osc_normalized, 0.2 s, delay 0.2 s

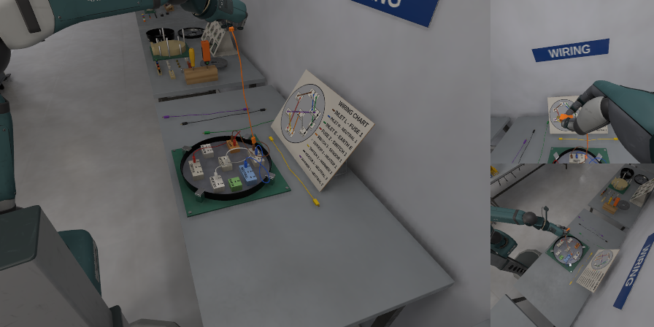R 355 -580 539, 70 -27 -66, -36 -93 0, 1, tips 15 36 125, 16 58 126, 7 45 63. Base. Camera -423 -265 766, 69 -32 -65, -42 -91 0

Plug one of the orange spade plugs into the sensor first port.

[0.000, 0.000, 0.000, 0.000, 0.000, 0.000, 1.00, 0.000, -0.025, 0.013, -0.007, 0.025, 0.012, 0.000, 0.000, 0.007, 0.000, 0.000, 0.000]
